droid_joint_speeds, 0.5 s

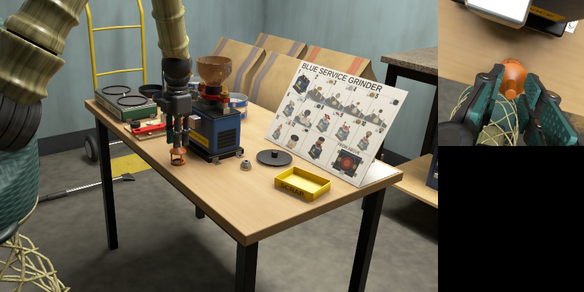R joints 146 2 17 124 -25 -26 44, 590 -101 83, -1 0 -100, -15 -99 0, 28. Torso joints 556. Base. Camera -153 -1059 611, 63 66 -41, 73 -68 2

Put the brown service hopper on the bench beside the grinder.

[0.21, 0.10, 0.06, -0.02, 0.07, -0.27, -0.06, 0.75, 0.000, 0.000, 0.000, 0.000]
